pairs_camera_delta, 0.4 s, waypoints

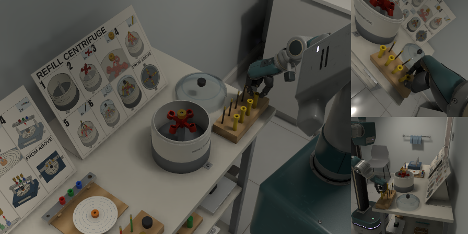R 254 -74 1527, -1 68 73, -96 -22 19, 5, tips 15 32 124, 16 60 126, 6 44 72, -10 40 64, -21 39 58. Base. Camera 1169, 1 -68 -74

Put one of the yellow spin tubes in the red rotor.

position x=+0 y=-25 z=-26 grip=-5 thumb thumb_x=+1 thumb_y=+8 thumb_z=-2 index index_x=+1 index_y=-7 index_z=-2 middle middle_x=+0 middle_y=+0 middle_z=-5 ring ring_x=+0 ring_y=+0 ring_z=-4 little little_x=+0 little_y=+0 little_z=-3 | base forward=+0 left=+0 turn_left=+0.0
